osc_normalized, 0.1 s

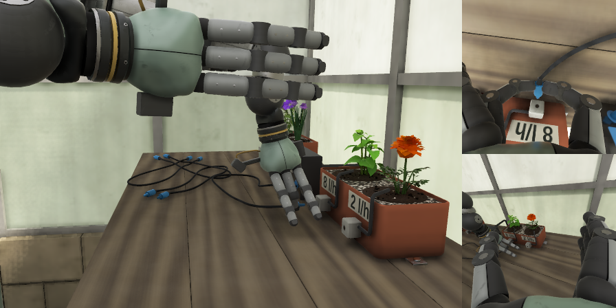R 448 -303 1114, 89 44 -7, 44 -90 -5, 126, tips 0 -75 145, 23 74 147, 0 74 147, -23 74 147. L 557 23 840, 23 -6 -97, -7 99 -8, 6, tips 0 13 127, 23 -103 129, 0 -11 130, -23 -100 132. Base. Camera 387 -726 1099, 7 98 -19, 100 -7 0

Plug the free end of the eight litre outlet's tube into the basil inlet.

[0.000, 0.000, 0.000, 0.000, 0.000, 0.000, -1.00, 0.000, 0.000, 0.000, 0.000, 0.000, 0.000, 0.000, 0.000, 0.000, 0.000, 0.000, 0.000, 0.015, 0.003, 0.003, -0.006, 0.008, 0.000, 1.00, 0.000, 0.000, 0.000, 0.000, 0.000, 0.000, 0.000, 0.000, 0.000, 0.000, 0.000, 0.000, 0.000, 0.000, 0.000]
